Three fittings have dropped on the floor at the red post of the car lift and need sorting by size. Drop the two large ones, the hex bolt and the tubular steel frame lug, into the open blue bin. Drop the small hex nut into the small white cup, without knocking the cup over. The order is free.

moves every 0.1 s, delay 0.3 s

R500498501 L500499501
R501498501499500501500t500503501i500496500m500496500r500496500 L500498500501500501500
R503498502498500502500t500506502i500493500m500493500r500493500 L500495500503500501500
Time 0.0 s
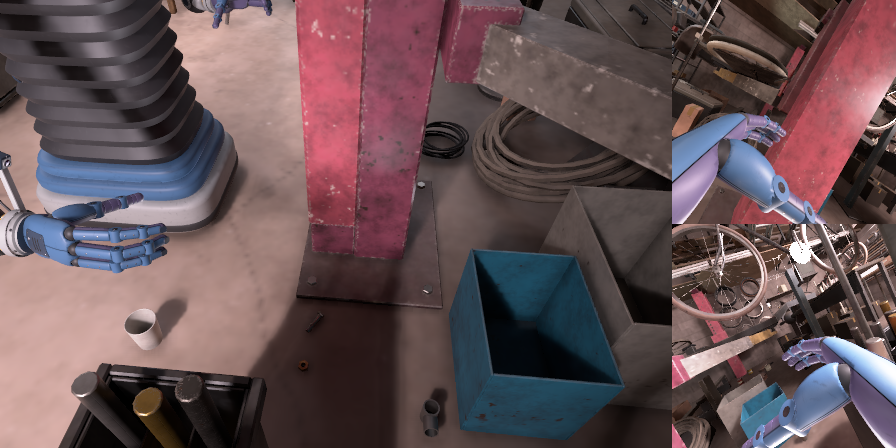C545 R432609364585519550553474419116t515473639i523611642m506611642r489611637e298520388 L439606546532513406408528473116t515527639i523389642m506389642r489389637e312550645

R506498504497500504500t500509502i500490500m500490500r500490500 L501491499505500502500
R509499507496499506500t500510501i500490500m500490500r500490500 L501487499508500503500
R513498510495499507500t500509503i500490500m500489500r500490500 L501482498512500505500
R516498513493499509500t500509501i500490500m500489500r500490500 L501478496514500506500
R518498515492499510500t500511500i500489500m500489500r500489500 L501476495515501506500
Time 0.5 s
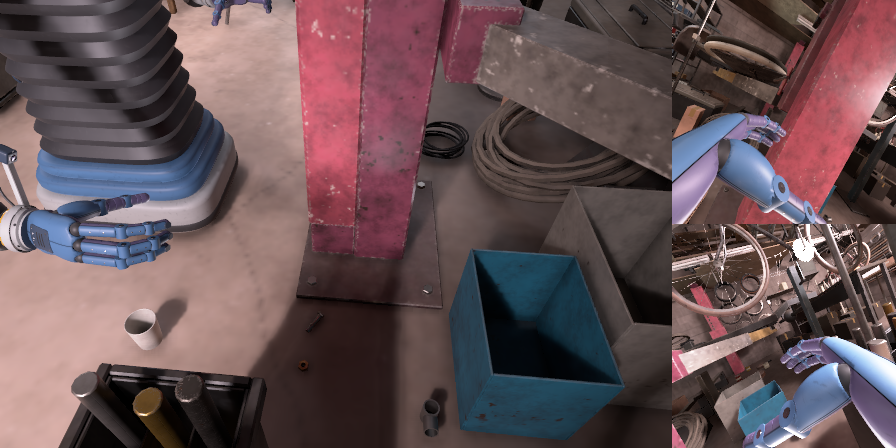C545 R434609365583524549555474420106t515481641i523601642m506602642r489602637e297519387 L439604545531519407407527474116t515527639i523389642m506389642r489389637e310549647

R520498515491499510500t500512500i500489500m500490500r500489500 L501475496516501506500
R521498517491499510500t500504500i500489500m500490500r500489500 L501475496516500506500
R522497518491499510500t500503500i500490500m500489500r500489500 L501476495516500506500
R523497518490499510500t500504498i500490500m500489500r500489500 L501478495515500506500
R523498519490499510500t500507499i500490500m500489500r500490500 L501481497513500505500
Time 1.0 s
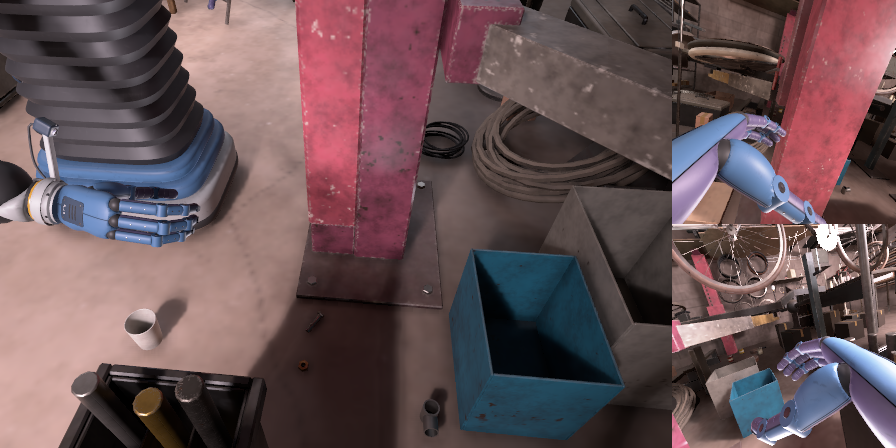C545 R443610372577545546561473425072t515497643i523584642m506585642r490585637e296519387 L439593543527547416404522482116t515527639i523389642m506389642r489388637e307545652

R523498519490499509500t500506501i500489500m500490500r500490500 L501486498509501504500
R524499520490499509500t500507501i500495500m500495500r500495500 L501490498506501503500e510502504
R525500521490499509500t500509501i500495500m500495500r500495500 Le506501502
R525500521490499509500t500511501 L500497500501500500500
R524501521490500509500t500511501 L500499501
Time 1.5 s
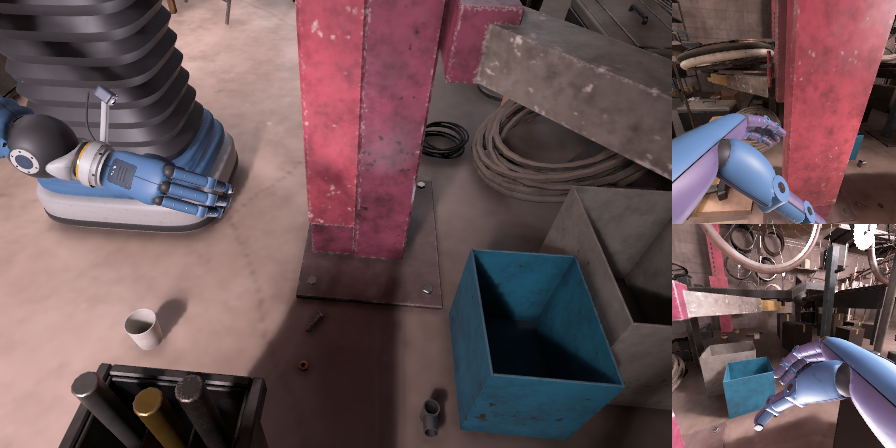C545 R455611382566565538567472431050t515502643i523567642m506567642r490568637e297527395 L439585542521567429402517487116t515527639i523389642m506389642r489388637e309545653

R524503522489500509500t500504500i500497499m500498499
R523505521489500508500t500515501i499491497m500495498
R523505520489500508500t500501500i500501500m500501500
R522507519490501509500t500502500i500501501m500501501
R521509518490501509500t500496499i501505502m500503501
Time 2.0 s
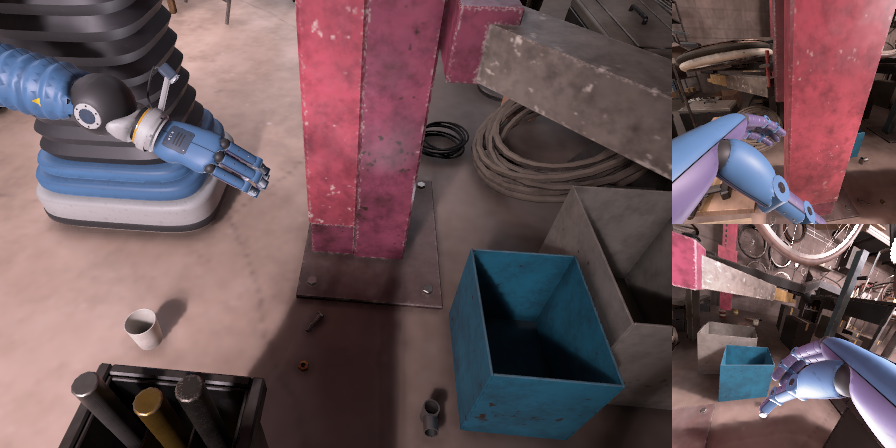C545 R467614392553581524573471438032t515516645i523563642m506563642r490565637e305543413 L439584542521569430402517487116t515527639i523389642m506389642r489388637e311546654

R519512517490501509500
R518514515490501509500
R516517513490502509500e528514530
R513519511490502509500e527512529
R510518509491502509500
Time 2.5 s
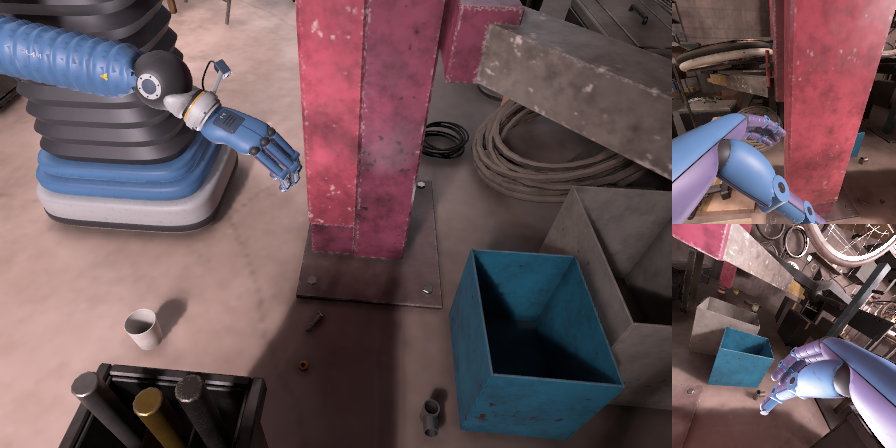C545 R478620401539592507577472442030t515519644i523563642m506564642r490565637e319555433 L439584542521569430402516487116t515527639i523389642m506389642r489388637e311546654

R508516506493502508500
R506512504495502506500
R503508502497501504500e509501503
R501504502e504499496
R500501500499500500500e501499497
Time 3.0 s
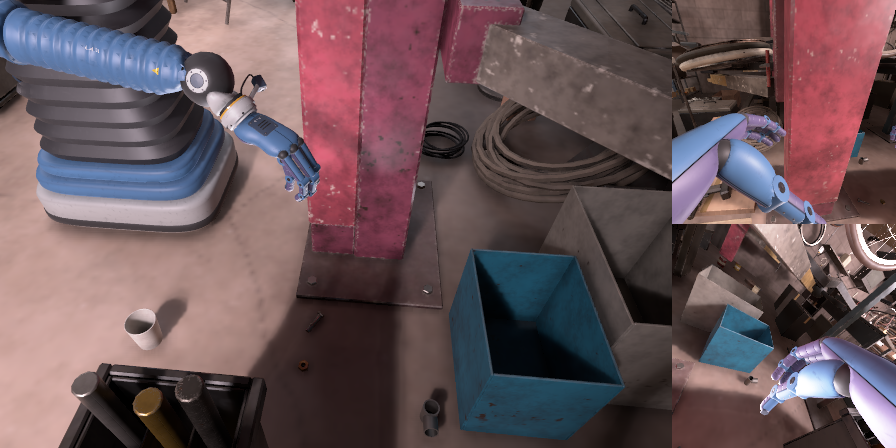C545 R483631405524597492579475444030t515519644i523564642m506564642r490565637e333560447 L439585542521569430402516487116t515527639i523389642m506389642r489388637e311546654

hold
hold
hold
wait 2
R499497500 L500498500
hold
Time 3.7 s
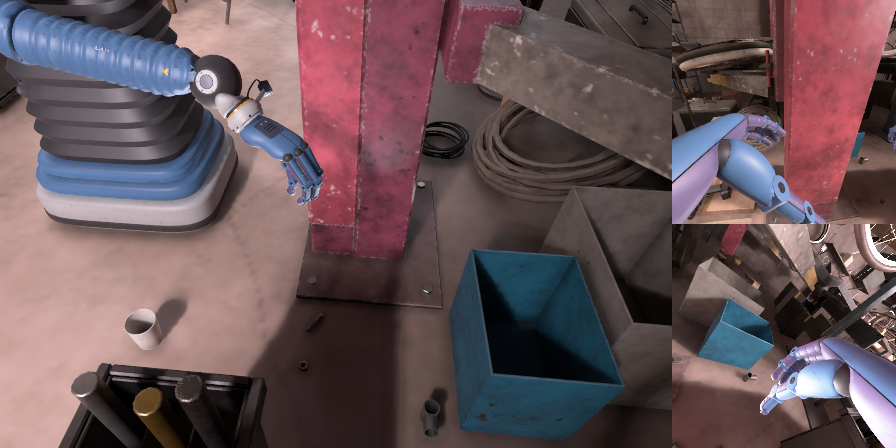C545 R484633405522597489579476444030t515519644i523564642m506564642r490565637e336560447 L439585542521569430402516487116t515527639i523389642m506389642r489388637e311546654

L499498500
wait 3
R499500501 L500501500
R499504501e501506505 L500504500e501505501
R499508500e502512508 L500507501e501509501
R499511500e501516507 L499511501e500514501
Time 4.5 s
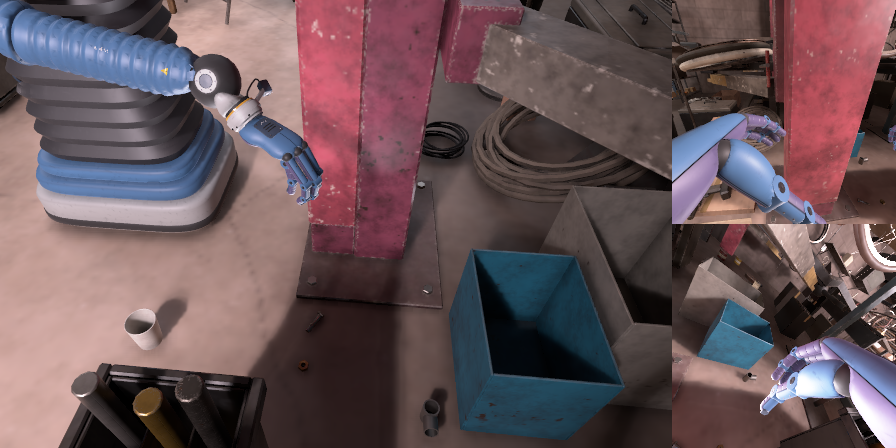C545 R483633405522597489579476444030t515519644i523564642m506564642r490565637e335560447 L439584542521569430402516487116t515527639i523389642m506389642r489388637e310546654

R500512499e501517505 L499513500e500516500
R499515500e501520506 L499516500e500518500
R499519501e502522507 L500519500e500520499
R499522501e502523507 L500522500e499521499
R500524500e503523506 L499524501e499521498
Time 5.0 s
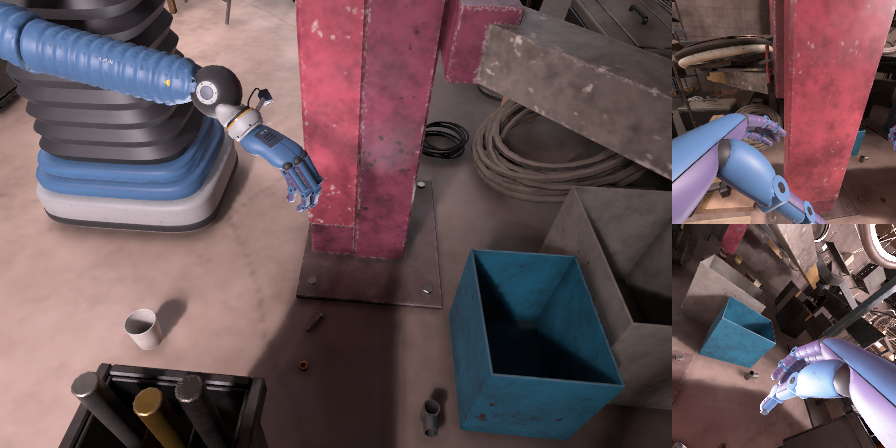C545 R483638405522597489579476444030t515519644i523564642m506564642r490565637e336566450 L439590542521569430402516487116t515527639i523389642m506389642r489388637e311551654

R500522499e503523505 L499522501e499521499
R499520500500500501500e502523504 L500520500500500501500e500521499
R499518501e501522503 L500518500e500521499
R500518500e501522503 L499518500e500520500
R500519500e500522503 L499519500e499520500
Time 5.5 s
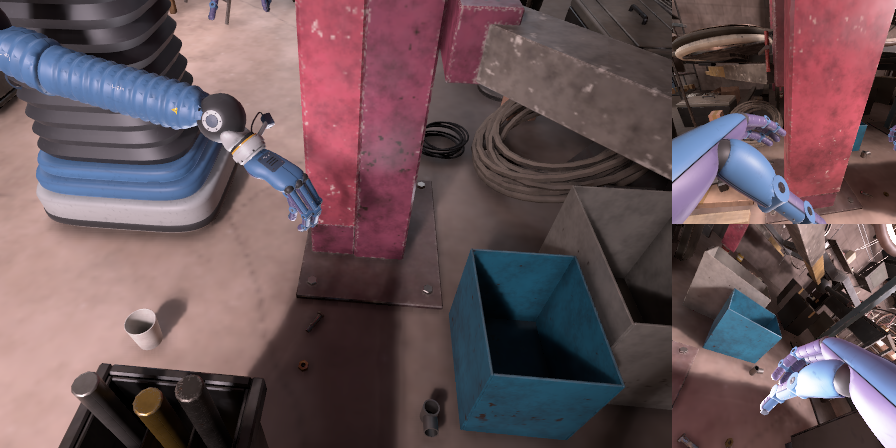C545 R483652405522597489579476444030t515519644i523564642m506564642r490565637e337579454 L439603542521569430402516487116t515527639i523389642m506389642r489388637e310562653

R499520500e500522503 L499520500e499520499
R499520500e500522504 L499521500e499520499
R499519501e500522503 L499519500e499520500
R499519501e500522503 L499520500e499520499
R499519500e500522502 L499519500e499520499
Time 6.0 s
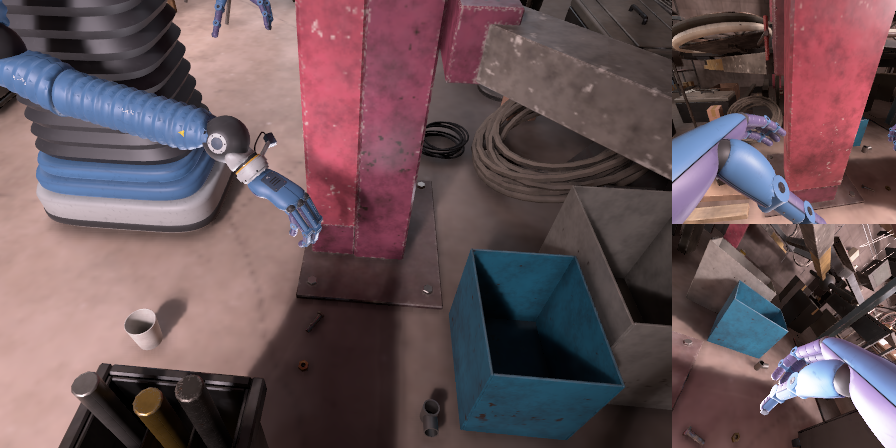C545 R482663405521597489579477444030t515519644i523564642m506564642r490565637e337591455 L439614542520569430402515487116t515527639i523389642m506389642r489388637e310573653

R500520500e501522502 L499520500e499520499
R499520500e501522503 L500519500e500520500
R499519500e500522503 L500519500e500520500
R499518500e500522502 L499518501e499520499
R499520500e501522502 L498520501e498520499
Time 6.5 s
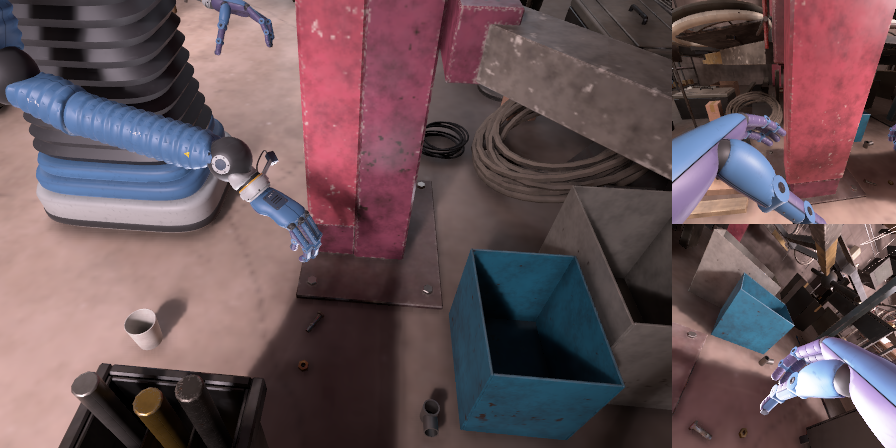C545 R482675405521597489579477444030t515519644i523564642m506564642r490565637e337603456 L438626542520569430402515487116t515527639i523389642m506389642r489388637e310584653

R499520500e501522502 L499521500e499520499
R499519500e501522502 L499520500e500520499
R499519500e500522502 L499518500e499520499
R499520500e501523502 L499520500e499520499
R500519500e501523502 L500520500e500521499
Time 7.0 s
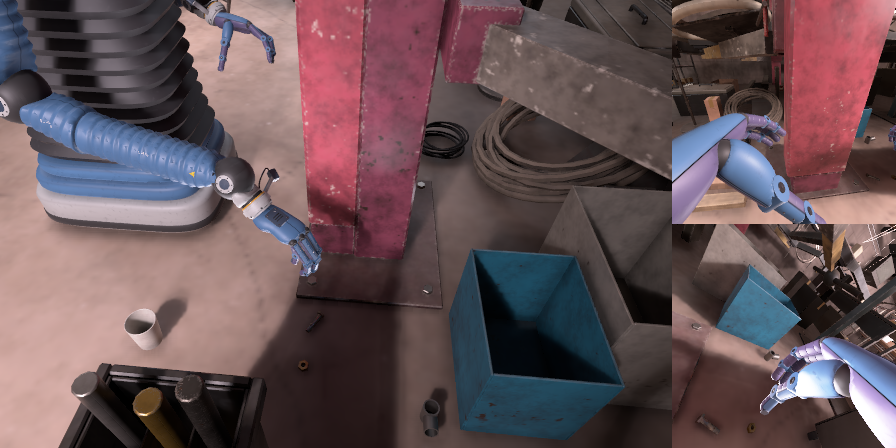C545 R482687405521597489579477444030t515519644i523564642m506564642r490565637e337615458 L438638542520569430402515487116t515527639i523389642m506389642r489388637e309595653

R500518500e501523501 L500519500e500521499
R499520501e500523502 L499520500e499520499
R499520501e500523502 L499519500e499520499
R500519500e501523502 L500519500e500521499
R500519500e501523502 L500520500e500521499
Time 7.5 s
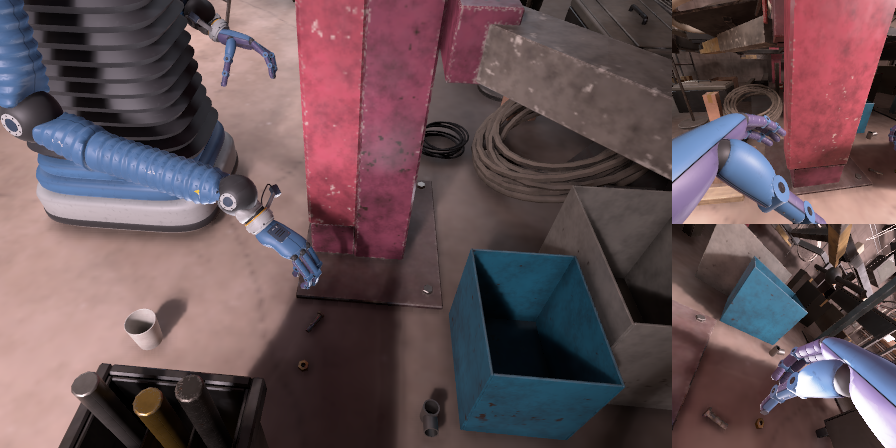C545 R482698405521597489579477444030t515519644i523564642m506564642r490565637e337627458 L438649542520569430402515487116t515527639i523389642m506389642r489388637e309606652

R499520500e501523502 L499520500e499521499
R499519500e501524502 L499519501e499521499
R500518500e501524501 L500519501e500521499
R500519500e501524501 L500519500e500521499
R500519500e501524502 L500519500e500521499
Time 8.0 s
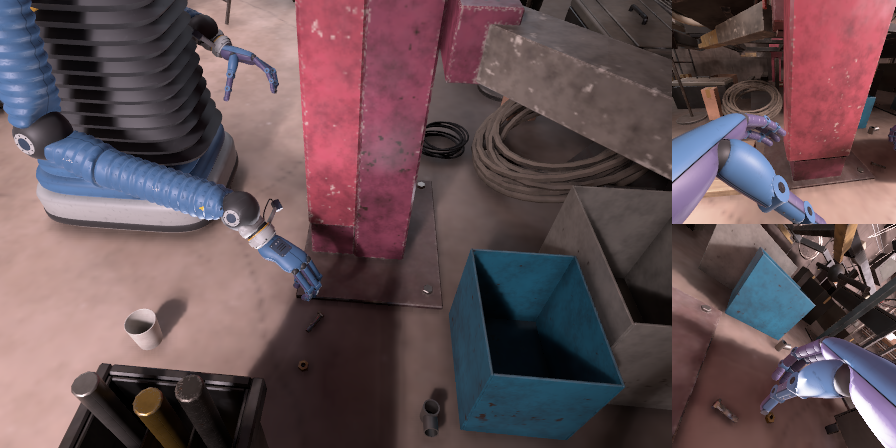C545 R481710405521597489579477444030t515519644i523564642m506564642r490565637e337640459 L438660542520569430402515487116t515527639i523389642m506389642r489388637e309617652

R500518500e501524502 L500519500e500521499
R501516499e501524501 L500518500e500521499
R501517500e501524501 L500518500e499521499
R500518500e501525502 L500518500e499521499
R501516500e501525503 L500517500e500521499
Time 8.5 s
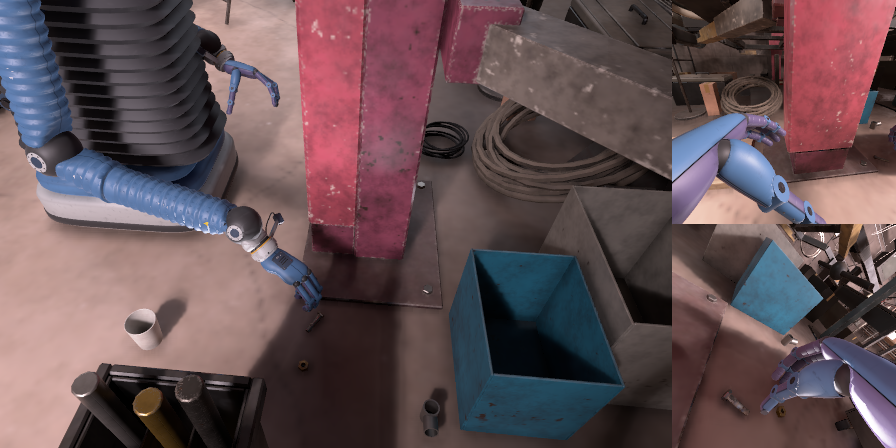C545 R481721405521597489579477444030t515519644i523564642m506564642r490565637e337653460 L438671542520569430402515487116t515527639i523389642m506389642r489388637e309628652

R501514500e501525502 L501515500e501521500
R502511500e501524501 L501512500e501521500
R502507500e501518502 L501508500e501516500
R502504500e502511503 L501505500e501510500
R502500500500500499500e503505503 L501502500500500499500e500504499
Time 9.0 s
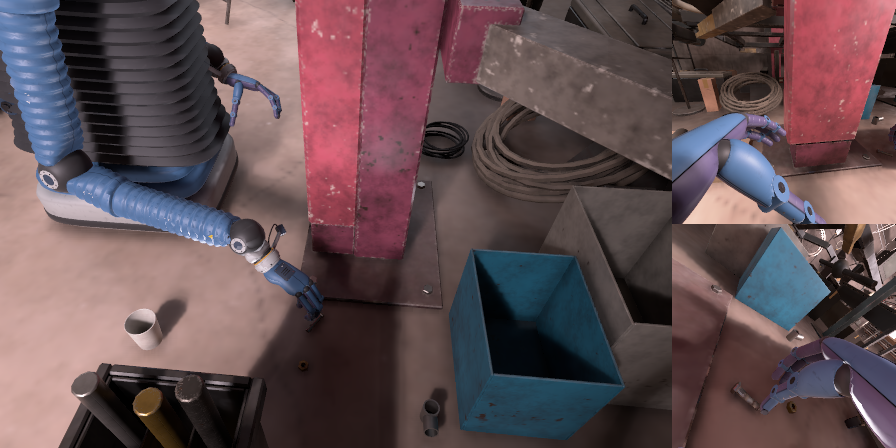C545 R482730405521597489579477444030t515519644i523564642m506564642r490565637e337666461 L438681542520569431402515487116t515527639i523389642m506389642r489388637e309640651

R500501500 L500501500e500501499
R500500500
hold
hold
hold
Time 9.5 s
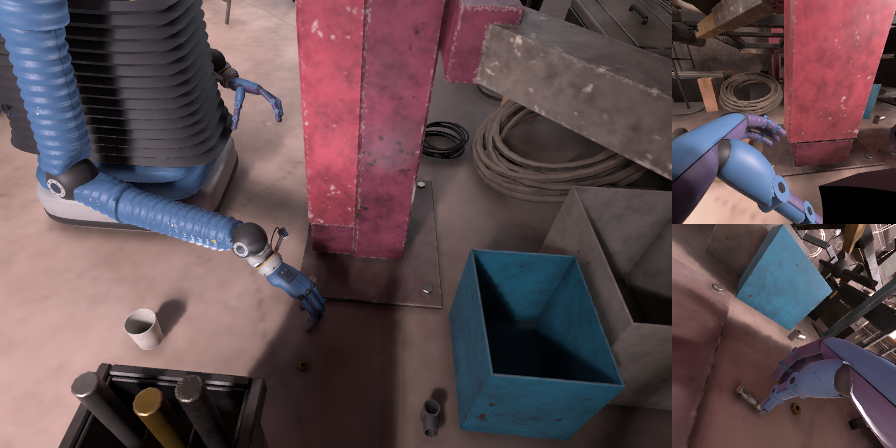C545 R483732405522597489579476444030t515519644i523564642m506564642r490565637e338672462 L439684542521569431402516487116t515527639i523389642m506389642r489388637e309645651

R500503500500500501500e501501495
R501506500501500503500e502500487
R504511501503500505500e506498476
R507514501504500507500e510496467
R507520500505500509500e515496464
